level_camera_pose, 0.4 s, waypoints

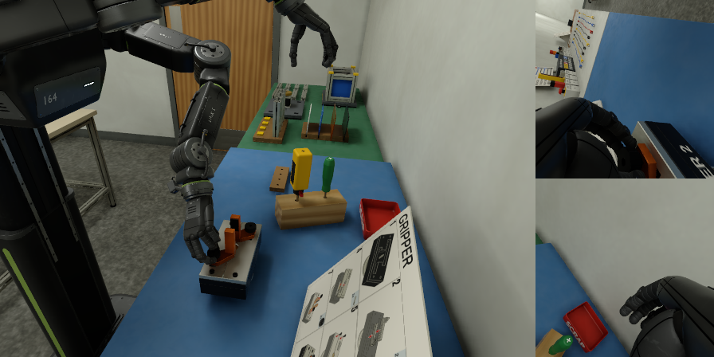R 98 130 727, 1 100 -1, 99 -1 13, 58, tips 12 4 105, 18 74 106, 3 75 106, -11 75 102, -23 77 91. L -102 462 470, 45 89 -8, 20 -2 98, 21, tips 12 -24 104, 20 -57 105, 5 -58 105, -8 -34 52, -18 -33 48. Base. Camera 570, 1 51 86, 100 -3 0
R525532432501600499599499513058t500500500i500500500m500500500r500500500l500500500 L475616367545589492520498598021t500500500i500500500m500500500r500500500l500500500 B500500500

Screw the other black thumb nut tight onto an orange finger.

R524532432501600499599499513059l500499500 L475615367540589521452501588025t502502500i500497500m500498500r500500501l500500501
